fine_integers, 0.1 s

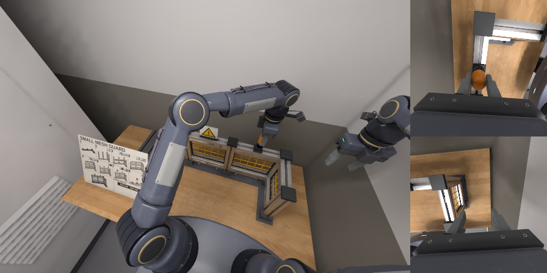R 434 -335 401, 0 0 -100, 1 -100 0, 60. L 511 -89 354, 0 0 -100, -100 0 0, 33. Base. Camera 48 22 838, 63 20 -75, 31 -95 0
43400,-33501,40090,31408,143,24,5979,51079,-8945,35388,22221,-22135,5,3273,0,0,0

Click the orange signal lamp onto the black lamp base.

43386,-33499,40094,31398,144,34,5979,50914,-8836,35010,22225,-22135,5,12,3,-5,0
